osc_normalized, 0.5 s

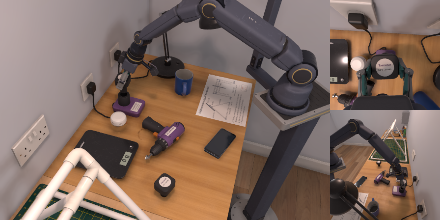R 521 -437 142, 29 -24 -93, -63 -77 0, 59. Camera 819 481 922, -34 -63 -70, -90 44 4

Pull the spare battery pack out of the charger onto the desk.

[-0.005, 0.030, 0.071, 0.000, 0.000, 0.000, -0.03]
